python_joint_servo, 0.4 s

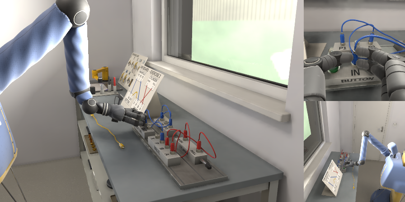R joints 132 -3 -133 127 -75 -50 -44, 786 32 87, 95 3 -30, 2 -100 -3, 4, tips 0 -14 159, 15 11 161, -15 15 162. Torso joints 377. Base. Camera 573 -1284 538, 18 95 -27, 98 -19 -1
arm.servo_j([2.312, -0.054, -2.327, 2.223, -1.305, -0.866, -0.761])
arm.gripper.move(0.004)
arm.move_thumb(0.000, -0.014, 0.159)
arm.move_index(0.015, 0.011, 0.161)
arm.move_middle(-0.015, 0.015, 0.162)
torso.move(0.377)
base.move(0.000, 0.000, 0.000)

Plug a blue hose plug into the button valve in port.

arm.servo_j([2.315, -0.049, -2.325, 2.225, -1.300, -0.861, -0.772])
arm.gripper.move(0.011)
arm.move_thumb(0.000, -0.019, 0.158)
arm.move_index(0.015, 0.017, 0.160)
arm.move_middle(-0.015, 0.017, 0.160)
